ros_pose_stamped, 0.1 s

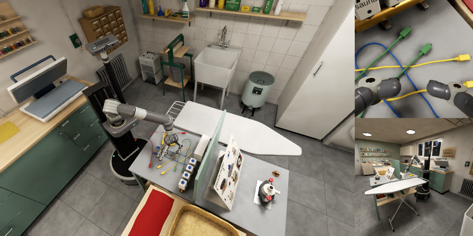R 664 114 964, 51 -32 -80, -38 -92 12, 32, tips 0 -29 158, 30 123 159, 0 27 160, -30 125 156. Base. Camera 1153 -302 2134, -47 46 -75, 73 68 -4
pose: {position: {x: 0.6640, y: 0.1143, z: 0.9644}, orientation: {x: 0.935, y: -0.167, z: 0.291, w: 0.117}}
gripper: {position: 0.0325}
thumb: {thumb_x: 0.0000, thumb_y: -0.0288, thumb_z: 0.1579}
index: {index_x: 0.0303, index_y: 0.1227, index_z: 0.1589}
middle: {middle_x: 0.0000, middle_y: 0.0270, middle_z: 0.1600}
ring: {ring_x: -0.0303, ring_y: 0.1248, ring_z: 0.1563}
base: {forward: 0.0000, left: 0.0000, turn_left: 0.000}

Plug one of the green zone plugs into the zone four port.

pose: {position: {x: 0.6903, y: 0.0801, z: 0.9528}, orientation: {x: 0.913, y: -0.236, z: 0.296, w: 0.150}}
gripper: {position: 0.0327}
thumb: {thumb_x: 0.0000, thumb_y: -0.0287, thumb_z: 0.1580}
index: {index_x: 0.0303, index_y: 0.1252, index_z: 0.1564}
middle: {middle_x: 0.0000, middle_y: 0.0270, middle_z: 0.1599}
ring: {ring_x: -0.0303, ring_y: 0.1246, ring_z: 0.1566}
